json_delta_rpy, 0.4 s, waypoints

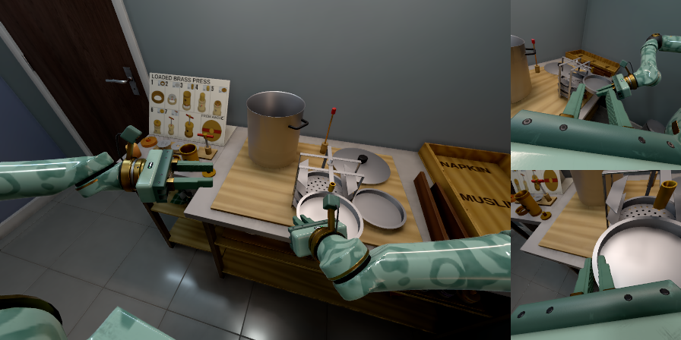R 449 34 962, 68 45 -58, 56 -83 1, 9. L 382 240 1113, 50 -86 -14, -87 -50 1, 36. Base. Camera 132 31 1412, 68 27 -68, 37 -93 0

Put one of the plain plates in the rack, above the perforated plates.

{"right": {"position": {"x": 62.6, "y": 14.9, "z": -2.1}, "rotation": {"roll": -0.8, "pitch": -0.4, "yaw": 0.0}, "grip": 0.00}, "left": {"position": {"x": -0.2, "y": 0.1, "z": -0.1}}, "base": {"forward": 0.2, "left": 0.0, "turn_left": 0.0}}
